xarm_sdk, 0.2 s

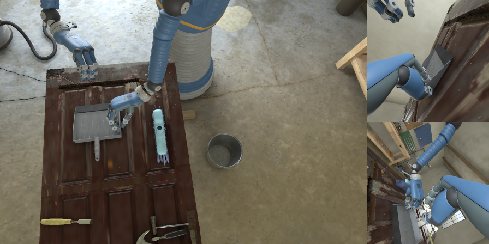R 819 -63 1031, 51 51 -69, -21 85 48, 35, tips 26 44 198, 37 105 200, 7 105 200, -22 106 194. L 889 174 852, 60 22 -77, -62 74 -28, 1, tips 27 -58 198, 37 -84 199, 7 -86 200, -22 -85 194. Camera 1079 650 2160, -30 -15 -94, -60 80 6
right.set_servo_cartesian([818.8, -62.7, 1030.9, 145.0, 32.7, 172.8])
right.set_gripper_position(196)
right.move_thumb(26.4, 44.1, 198.3)
right.move_index(36.8, 105.1, 199.5)
right.move_middle(7.2, 105.5, 199.6)
right.move_ring(-21.8, 106.4, 193.8)
left.set_servo_cartesian([889.2, 173.5, 851.7, -160.3, 35.2, -128.3])
left.set_gripper_position(7)
left.move_thumb(26.7, -57.7, 197.9)
left.move_index(36.8, -84.0, 199.0)
left.move_middle(7.0, -85.7, 199.8)
left.move_ring(-21.8, -85.0, 193.8)

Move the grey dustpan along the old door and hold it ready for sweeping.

right.set_servo_cartesian([818.8, -62.4, 1031.0, 145.0, 32.7, 172.9])
right.set_gripper_position(195)
right.move_thumb(26.5, 44.1, 198.3)
right.move_index(36.8, 105.2, 199.5)
right.move_middle(7.2, 105.7, 199.7)
right.move_ring(-21.9, 106.4, 193.8)
left.set_servo_cartesian([889.4, 173.7, 852.1, -160.3, 35.2, -128.2])
left.set_gripper_position(2)
left.move_thumb(29.2, -83.0, 188.7)
left.move_index(36.2, -72.4, 193.9)
left.move_middle(8.0, -76.6, 195.8)
left.move_ring(-21.8, -82.1, 193.7)
